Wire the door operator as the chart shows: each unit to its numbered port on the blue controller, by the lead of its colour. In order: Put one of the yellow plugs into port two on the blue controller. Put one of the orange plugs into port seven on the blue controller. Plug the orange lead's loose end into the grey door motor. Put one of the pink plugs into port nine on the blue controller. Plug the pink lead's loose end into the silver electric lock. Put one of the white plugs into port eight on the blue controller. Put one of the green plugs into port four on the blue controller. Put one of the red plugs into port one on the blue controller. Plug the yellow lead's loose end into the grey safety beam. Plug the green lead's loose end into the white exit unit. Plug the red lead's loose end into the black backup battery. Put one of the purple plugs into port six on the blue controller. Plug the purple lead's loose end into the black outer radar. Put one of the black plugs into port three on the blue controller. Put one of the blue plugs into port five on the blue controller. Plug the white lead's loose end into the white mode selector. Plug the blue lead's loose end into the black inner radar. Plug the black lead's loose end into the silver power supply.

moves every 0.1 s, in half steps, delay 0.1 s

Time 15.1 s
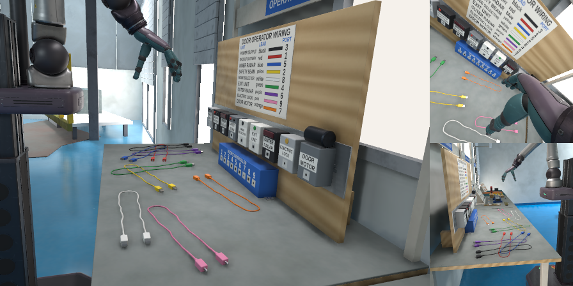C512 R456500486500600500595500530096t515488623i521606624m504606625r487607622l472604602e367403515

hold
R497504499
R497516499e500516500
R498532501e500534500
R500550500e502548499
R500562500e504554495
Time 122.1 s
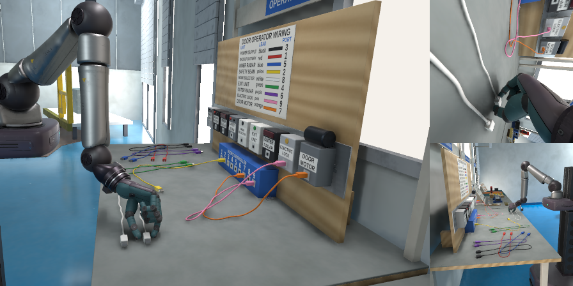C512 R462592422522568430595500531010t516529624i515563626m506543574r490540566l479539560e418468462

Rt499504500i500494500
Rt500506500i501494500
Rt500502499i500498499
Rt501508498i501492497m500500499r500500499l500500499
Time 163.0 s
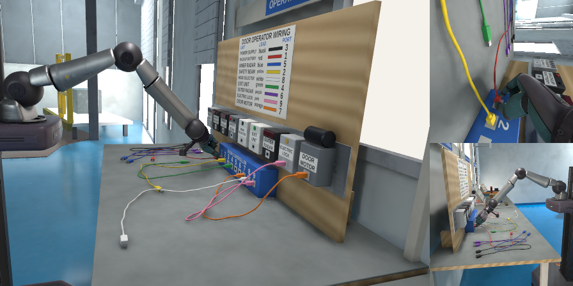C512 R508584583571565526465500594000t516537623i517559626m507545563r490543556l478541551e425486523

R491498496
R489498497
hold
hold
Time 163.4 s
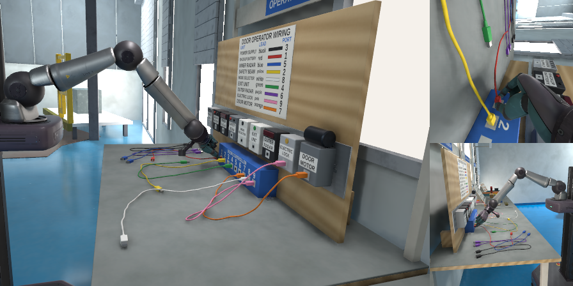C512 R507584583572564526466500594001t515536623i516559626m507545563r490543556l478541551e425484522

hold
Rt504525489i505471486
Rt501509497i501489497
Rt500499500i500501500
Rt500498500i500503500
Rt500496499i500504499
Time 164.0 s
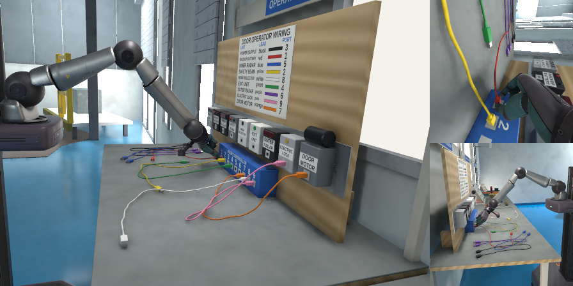C512 R507584583572564526466500594005t514533624i516561626m507545563r490543556l478541551e425484522

Rt501491500i499508499m500498503r500498504l501499503
Rm500499504
Rt501495501i500504500m500499507r500498507l501498506
R495496496m500500504r500499504l500499503
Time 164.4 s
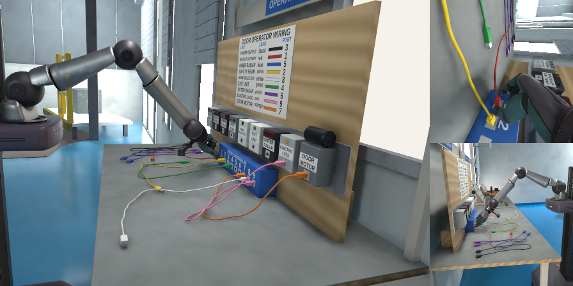C512 R507584582572564526466500594016t515525624i515569625m507544566r490541559l478540553e424484522

R478484480500506500500i500499500r500500504e492474477
R457468460500514500500m500500502r500500502l500500502
R434458429500530500500r500500502
R416460407501544502500m500500502r500500502e451404452
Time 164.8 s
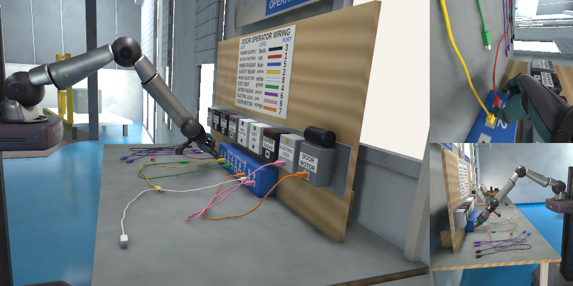C512 R503581579573564522471500596016t515525624i515569625m507544571r490541564l478539557e422476516

R405468390500556504500m500500502l500500502e440402478
R403476382500562504500m500500502r500499501
R404482375497566504500m500500502l501500501
R406484371499568503500
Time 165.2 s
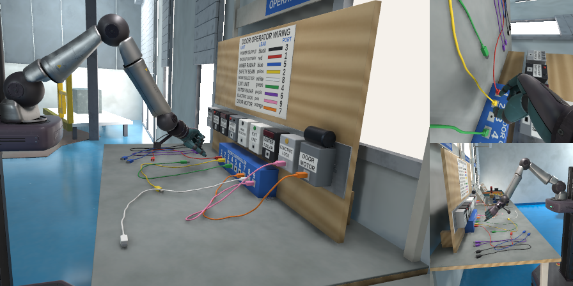C512 R488576561576566500501499600016t515525624i515569625m507543573r490540566l478539559e411461515

R407488369499568503500
R409490368499568503500
R411492368499566503500
R412496370498566501500
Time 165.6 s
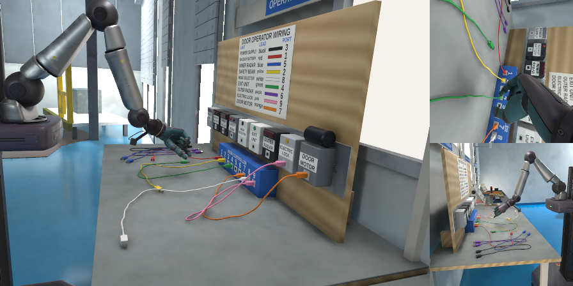C512 R472574538569567472538500592016t515525624i515569625m507543574r490540566l479539559e402452520

R415500371500566500500
R420506375500564500500
R431516392501554502500
R444522412500542500500
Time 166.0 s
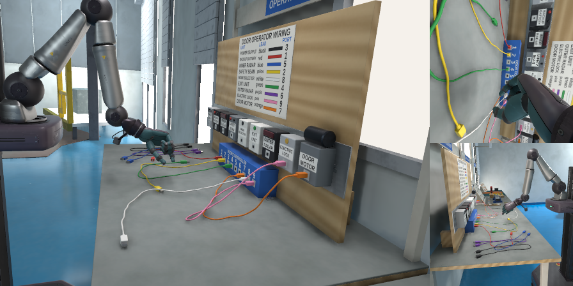C512 R458574516553568450569500573016t515525624i515569625m507543574r490540566l479539559e399450523

R465520444500526500500
hold
hold
hold
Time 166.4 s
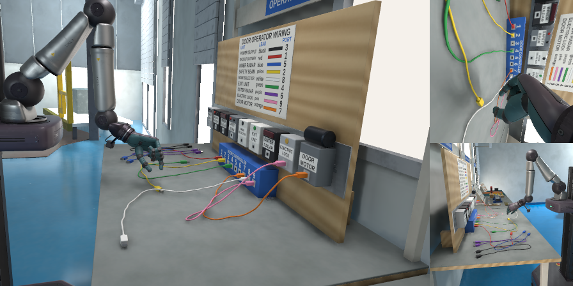C512 R452577507545568442579500562016t515525624i515569625m507543574r490540566l479539559e402452523

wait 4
R500500500
hold
hold
R507528487
R514554476e557554487
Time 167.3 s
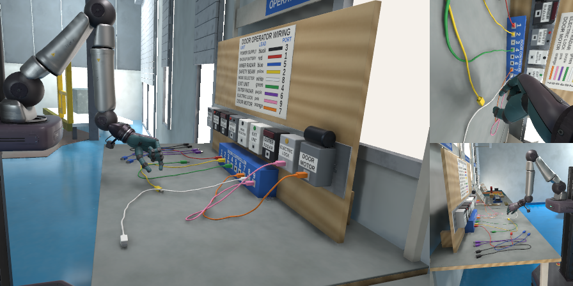C512 R452578507545568442579500562016t515525624i515569625m507543574r490540566l479539559e403453523

R519572471e569570485
R516568475e561568487
R507552484e546554493
R503536489
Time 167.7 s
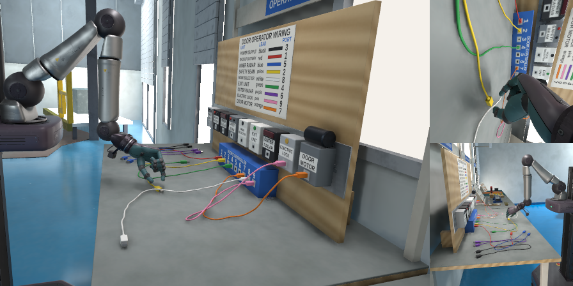C512 R455588503545568442579500561016t515525624i515569625m507543574r490540566l479539559e413464521

R499520494
hold
hold
hold
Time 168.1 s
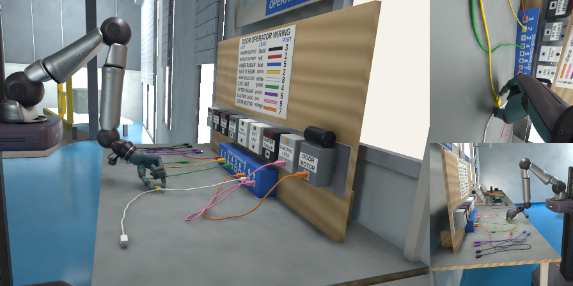C512 R455592502545568442579500562016t515525624i515569625m507543574r490540566l479539559e415467521

Rt500504500i500495500
hold
Rt500504500i500495500
R500500500t500504500i500495500
Rt500504500i500495500
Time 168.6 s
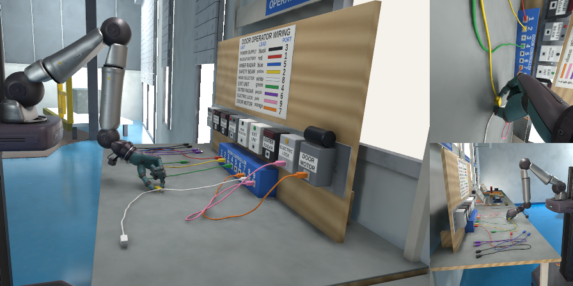C512 R455592502545568442579500561010t515529624i515564626m507543574r490540566l479539559e415467521

Rt500504500i501494500
Rt500504500i501494500
Rt500503499i501495498
Rt501510497i502489496m500500498r500501498l500500498
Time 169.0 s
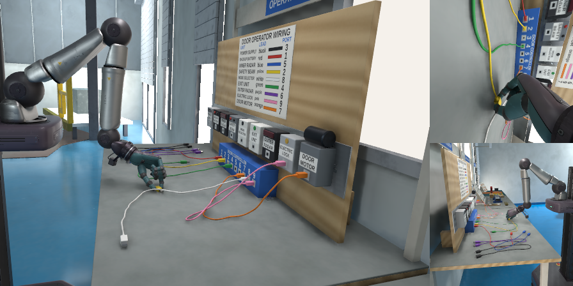C512 R455592503545568442579500562005t515532625i516559626m507543574r490540566l479539559e415467521

Rt502516494i503484493m500500497r500500497
Rt502517494m500500497l501500497
Rt501517495i502483494m500500497r500500497
Rm500500497r500500497l501500498
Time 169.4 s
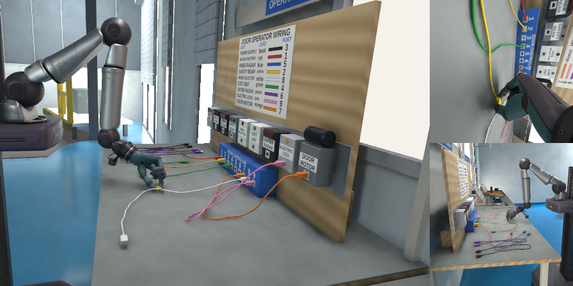C512 R455592502545568442579500561003t515533624i517558625m507544571r491540563l479539557e415467521

Rt502517495m500500497l500500498
Rm500500497r499500497l500500498
hold
Rm500500497r500501497l500501498
R502484504500498500500
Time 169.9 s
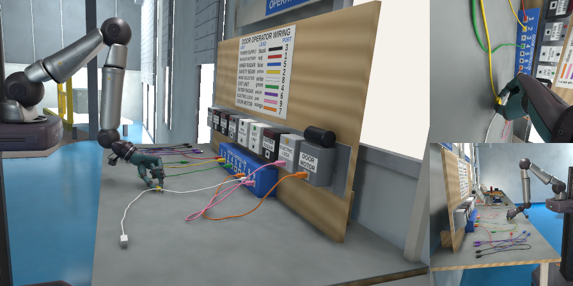C512 R455592503545568442579500562003t515533624i516558626m507544566r490540559l479539554e415467521

R508460514500494500500m500500497r500501498l500501498
R522434531500484500500
R536418553500470500500
R550412570500456500500m500501499r500501499l500501499
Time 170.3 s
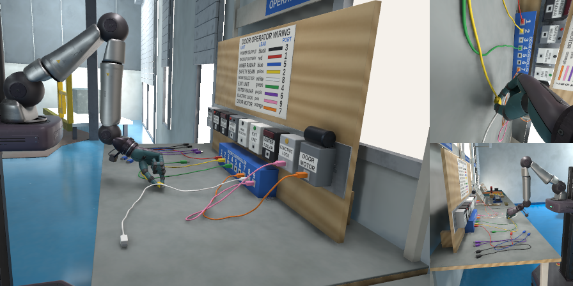C512 R458585506548568445576500566003t515533624i516558626m507544563r490541557l479541552e409459521

R562412582500448500500
R568414590500446500500
R572418593500444500500r499502499
R576422595500444500500
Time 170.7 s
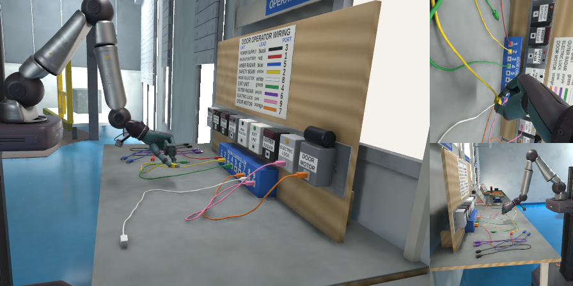C512 R468571520562568460554500584004t515533624i516558626m507545563r490542556l478542551e398448516

R577426594500444500500
R578432596502444499500
R577438594503446501500
R577442590502448499500
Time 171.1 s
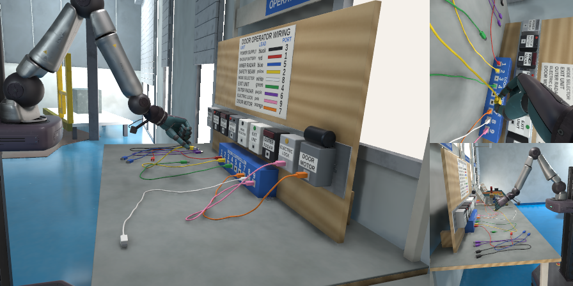C512 R482560538571568482524501597004t515533624i516558626m507545563r490543556l478542551e397447508

R579446584502452499500e535530460
R579450580502452499500e539534497
R580456584500452500500
R580462584500450500500
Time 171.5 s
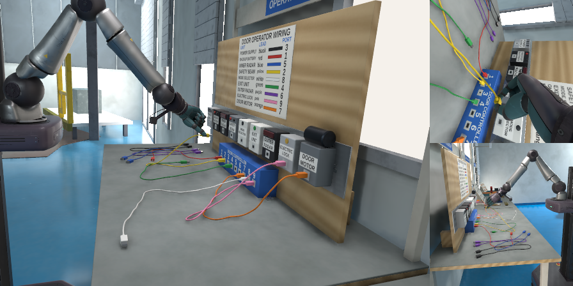C512 R496551553574568503496500600004t515533624i516558626m507545563r490543556l478542551e403452505

R578474576498456501500
R570488560499466503500
R546496538498480501500
R524498519500490500500
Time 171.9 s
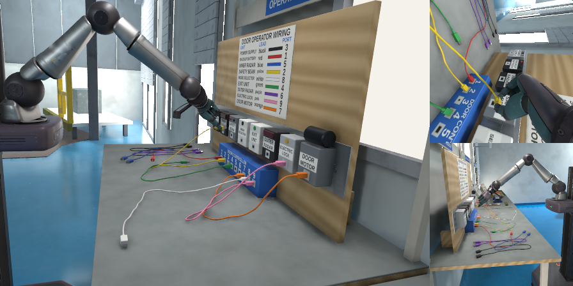C512 R509547566570568519473500596004t515533624i516558626m507545563r490543556l478542551e412461512

hold
hold
hold
hold
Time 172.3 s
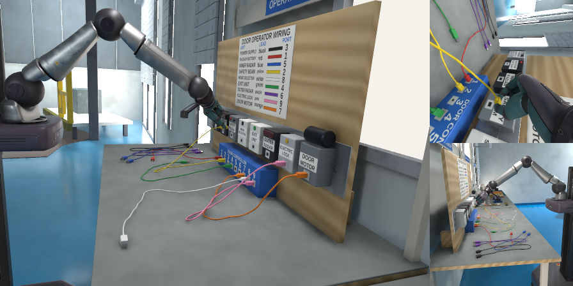C512 R510547568570568521470500595004t515533624i516558626m507545563r490543556l478542551e412462513

hold
hold
hold
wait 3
R500518500505500504500
